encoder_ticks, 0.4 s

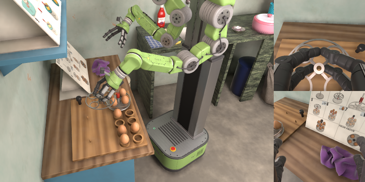R joints 70 -50 58 111 102 -126 72, 359 -347 231, 81 21 -55, 25 -97 0, 126, tips 18 -74 147, 18 74 147, -18 74 147, -18 -74 147. L joints -10 -13 67 59 27 -78 105, 668 77 203, 71 -20 -68, -29 -96 -1, 0, tips 18 8 143, 18 -5 142, -18 -16 145, -18 15 145. Torso joints 756. Base. Camera 930 852 884, -41 -65 -63, -84 54 -1
2843,1474,2711,3311,3211,620,2862,126,18,-74,147,18,74,147,-18,74,147,-18,-74,147,1939,1904,2805,2722,2358,1161,3240,0,18,8,143,18,-5,142,-18,-16,145,-18,15,145,756,0,0,2048

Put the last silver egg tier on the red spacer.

2842,1474,2711,3311,3211,620,2862,126,18,-74,147,18,74,147,-18,74,147,-18,-74,147,1806,1743,2902,2846,2272,1083,3413,0,18,3,141,18,1,139,-18,1,138,-18,-1,138,756,0,0,2048
